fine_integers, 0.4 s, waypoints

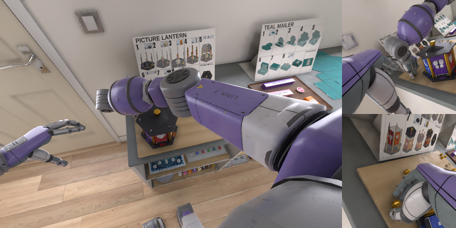R 520 -18 845, 0 0 -100, 38 -92 0, 25, tips 15 27 125, 24 67 125, 6 67 125, -10 40 66. L 366 207 993, 12 -45 -88, -67 62 -40, 96, tips 15 12 123, 21 -106 124, 4 -106 125, -13 -107 122. Base. Head -21 55. Camera 99 -25 1401, 54 -20 -82, -35 -94 0
51986,-1762,84516,-30780,-6159,11,2462,1466,2697,12456,2378,6667,12542,635,6651,12526,-991,4042,6607,36598,20679,99328,11273,-27656,7338,9600,1505,1201,12308,2111,-10568,12423,398,-10623,12529,-1254,-10689,12155,0,0,0,-3593,9562

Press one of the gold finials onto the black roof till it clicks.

51994,-1781,84538,-30783,-6151,4,1139,1470,3527,12461,2381,6018,12548,634,6003,12532,-992,4037,6657,36601,20675,99339,11273,-27657,7340,9600,1502,1199,12308,2111,-10566,12424,398,-10620,12530,-1256,-10691,12154,6,4,4,-3591,9560
